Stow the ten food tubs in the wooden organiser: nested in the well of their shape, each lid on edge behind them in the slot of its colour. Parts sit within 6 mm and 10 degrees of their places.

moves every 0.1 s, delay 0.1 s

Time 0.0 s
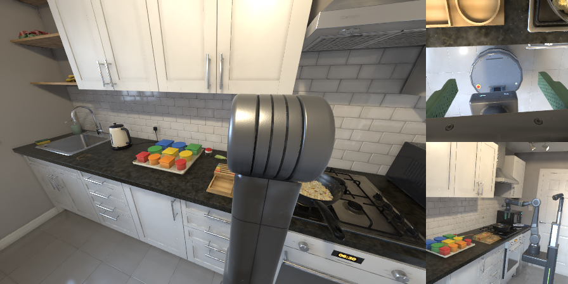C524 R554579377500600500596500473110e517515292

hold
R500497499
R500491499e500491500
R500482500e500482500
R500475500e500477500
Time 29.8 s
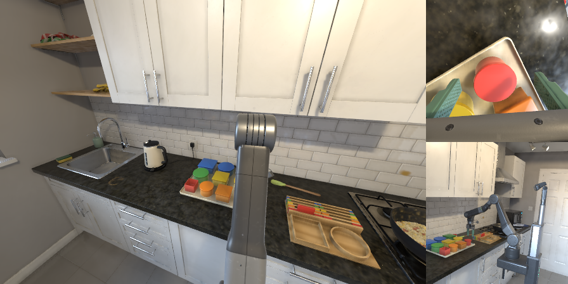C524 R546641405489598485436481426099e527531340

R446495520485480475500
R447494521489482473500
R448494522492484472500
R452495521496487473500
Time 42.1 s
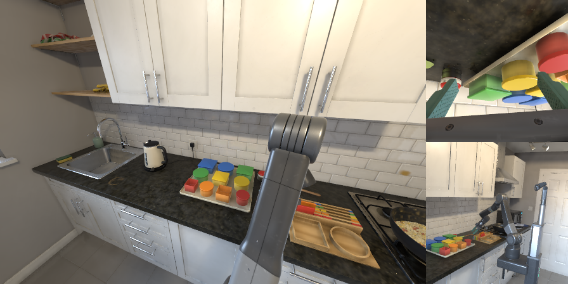C524 R574639409467578554413497451108e547529326

R441501527479468489500
R442500527478471485500
R444499527478474482500
R446498528480477478500
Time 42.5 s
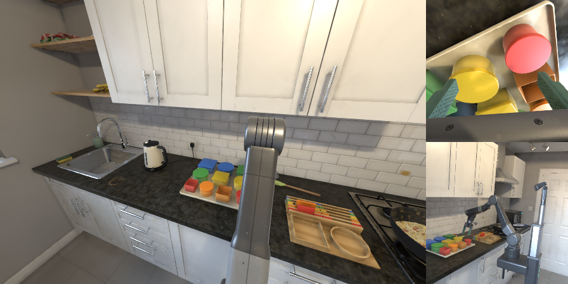C524 R549640421469594510442489419108e534534342

R449498529482480476500
R450497530485484473500
R450496532488487471500
R450495534492490470500
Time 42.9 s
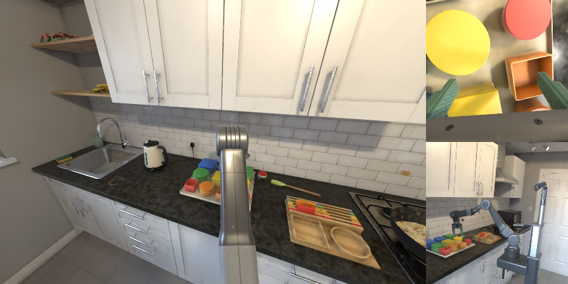C524 R528639434507598480461485409108e515545358

R452495534495493471500
R458496532498495474500
R465497528501497478500
R477500520502498484500
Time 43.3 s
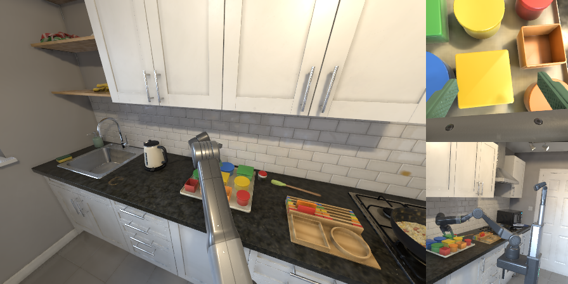C524 R508637448547585477465494406108e493565371

R487503513502499490500
R496503506501500495500
hold
hold
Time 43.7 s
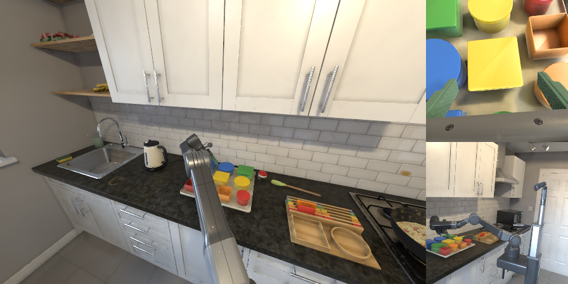C524 R502637453558579479466500406108e484578376

hold
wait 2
R502499498
R503499498
R503499498
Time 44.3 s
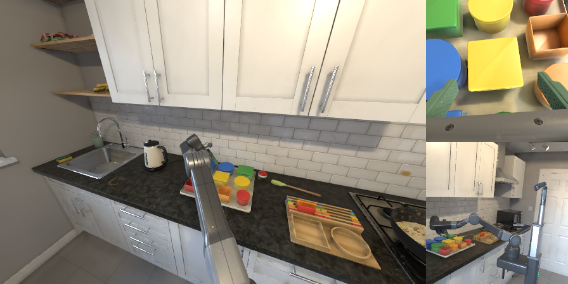C524 R503638453558579479466500406108e484578376

hold
hold
hold
R506507498500499500500
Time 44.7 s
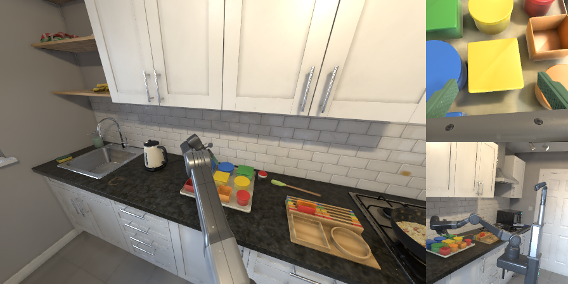C524 R503638453558579479466500406108e485578376

R511516497
R514521497
R513522497501499500500
R511520497
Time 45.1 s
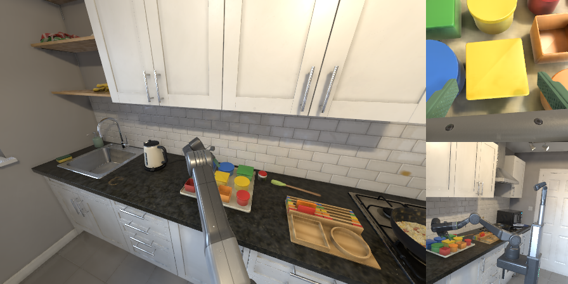C524 R507645453558579479467500406108e486577376

R508516496
R506514497
R505511498
R503506498
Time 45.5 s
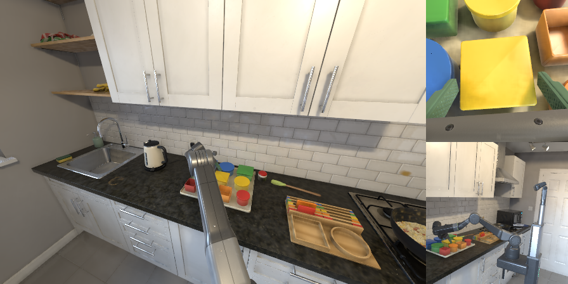C524 R510652452559579480467501406108e488577377

hold
R500499499
hold
R501499499500500500486
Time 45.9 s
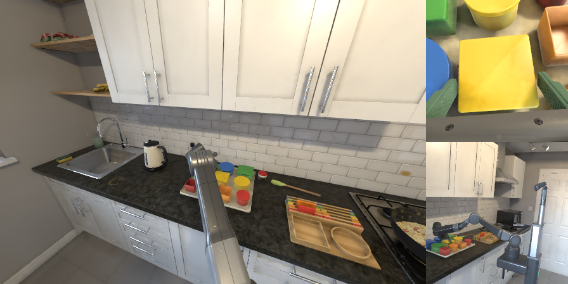C524 R511653452558579480467501406108e488578377

R501499498
hold
hold
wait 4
R501491499
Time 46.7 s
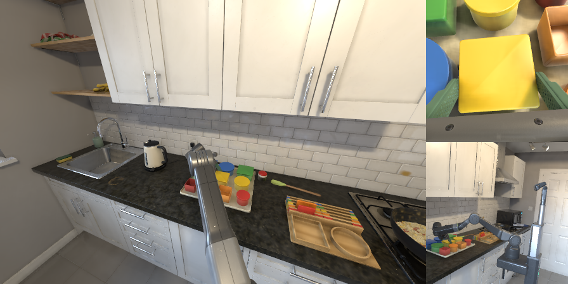C524 R511653452559579480467501406101e488578377

R502483498501501501500
R507475496505504503500
R515473493510507505500
R529474488514511507500
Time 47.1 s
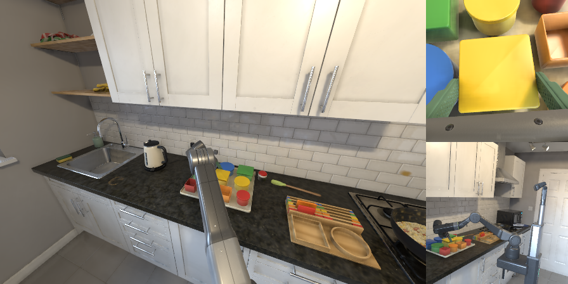C524 R512648451557580481465503406101e489573375

R542478483517514508500
R551483479519515510500
R553487477521516510500
R555490476521517510500
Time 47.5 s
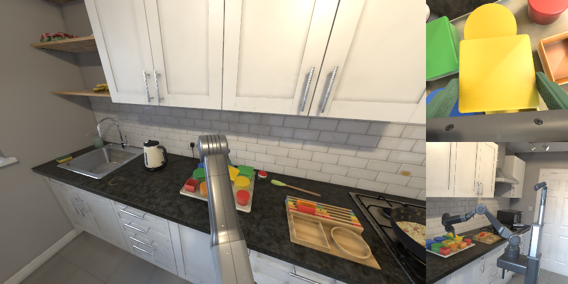C524 R528639445544589492447519417101e502553364

R555493475521517511500
R556495475522517511500
R556495474522517510500
R555496474522517510500
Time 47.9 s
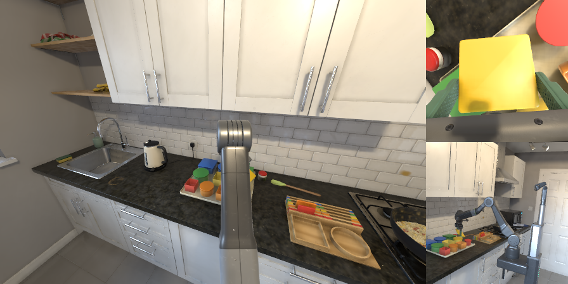C524 R551636436530595512425531442101e517537349

R555497474522517510500
R556498473521516510500
R556498473521516510500
R555498472521517510500
